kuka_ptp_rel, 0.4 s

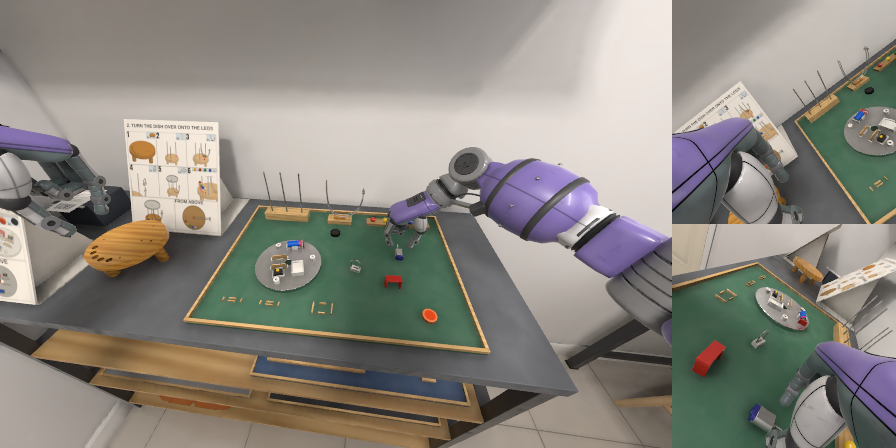R joints 101 40 -68 71 105 -73 -59, 586 -159 40, 0 0 -100, 12 99 0, 17, tips 15 24 124, 15 69 125, 7 44 74, -10 40 66. L joints 130 89 -69 124 91 -83 28, 421 332 250, 1 0 -100, -99 15 0, 16, tips 15 -25 124, 15 -69 126, 7 -44 74, -10 -40 66. Torso joints 386. Base. Head 0 39. Camera 186 0 426, 78 0 -63, 0 -100 0

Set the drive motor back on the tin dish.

R: PTP_REL {A1 -2.38, A2 1.17, A3 -0.06, A4 2.60, A5 -0.82, A6 2.06, A7 0.38}
R: GRIP(16.9)
